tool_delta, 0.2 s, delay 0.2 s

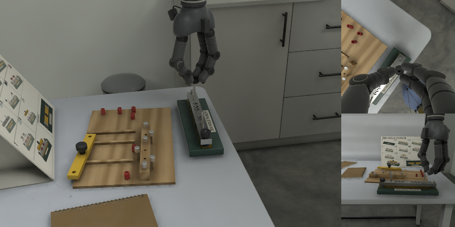R 46 448 1014, 1 100 0, 80 0 61, 11, tips 0 -18 176, 15 17 178, -15 14 177. Camera 553, -2 48 88, 100 3 0

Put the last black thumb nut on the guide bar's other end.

R503501516500500500489t500507498i500494498m500495498
